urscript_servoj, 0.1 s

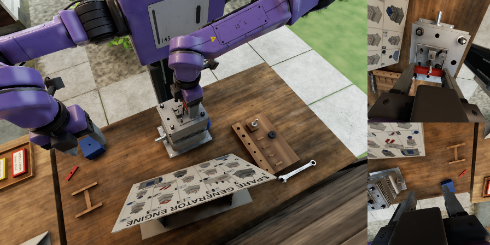R joints 132 87 68 119 -27 -136 85, 390 -383 1125, 0 0 -100, -1 -100 0, 60. L joints 111 6 80 103 -44 -93 31, 353 -86 1042, 0 0 -100, -100 0 0, 61. Torso joints 797. Base. Camera 643 -215 1539, -43 16 -89, 42 91 -4
servoj([2.3095, 1.5221, 1.1874, 2.0830, -0.4729, -2.3716, 1.4852]) # right
rq_move(91) # right
servoj([1.9295, 0.0999, 1.3956, 1.7950, -0.7592, -1.6295, 0.5474]) # left
rq_move(89) # left
set_torso([0.797])
set_base([0.000, 0.000, 0.0000])

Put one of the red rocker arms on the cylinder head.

servoj([2.3095, 1.5220, 1.1873, 2.0839, -0.4736, -2.3710, 1.4855]) # right
servoj([1.9179, 0.1034, 1.3988, 1.7982, -0.7680, -1.6369, 0.5533]) # left
rq_move(110) # left
set_base([0.000, 0.000, -0.0001])
